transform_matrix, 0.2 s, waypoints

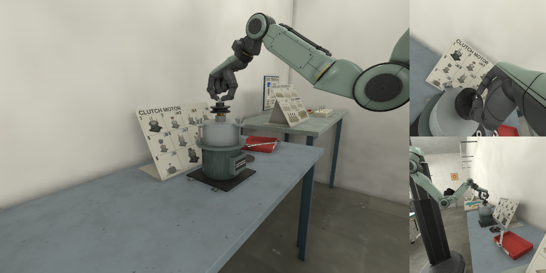R 242 618 289, 3 10 -99, 35 93 10, 4, tips 22 39 128, 24 69 131, 8 54 76, -13 51 67. Base. Camera -434 366 337, 88 42 -24, 42 -91 -4
matrix: -0.938 0.346 0.032 0.242 0.348 0.932 0.099 0.618 0.004 0.104 -0.995 0.289; gripper: 0.004; thumb: 0.022 0.039 0.128; index: 0.024 0.069 0.131; middle: 0.008 0.054 0.076; ring: -0.013 0.051 0.067
base: 0.000 0.000 0.000

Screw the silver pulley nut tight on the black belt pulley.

matrix: -0.771 0.634 0.064 0.242 0.637 0.767 0.079 0.618 0.001 0.102 -0.995 0.288; gripper: 0.000; thumb: 0.023 0.046 0.126; index: 0.025 0.062 0.127; middle: 0.008 0.053 0.077; ring: -0.013 0.051 0.068
